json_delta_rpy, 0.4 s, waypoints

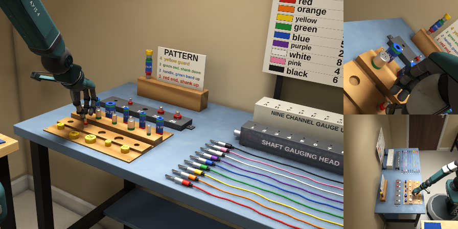R 541 100 57, 10 1 -100, 98 19 10, 14, tips 15 33 124, 24 61 126, 7 61 125. Base. Camera -227 -685 505, 79 49 -38, 55 -84 5

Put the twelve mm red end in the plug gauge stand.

{"arm": {"position": {"x": -0.8, "y": 1.2, "z": -30.5}, "rotation": {"roll": -0.1, "pitch": 0.4, "yaw": -0.1}, "thumb": {"thumb_x": 0.1, "thumb_y": 0.6, "thumb_z": 0.1}, "index": {"index_x": 0.0, "index_y": 0.1, "index_z": 0.0}, "middle": {"middle_x": 0.0, "middle_y": 0.1, "middle_z": 0.0}}}
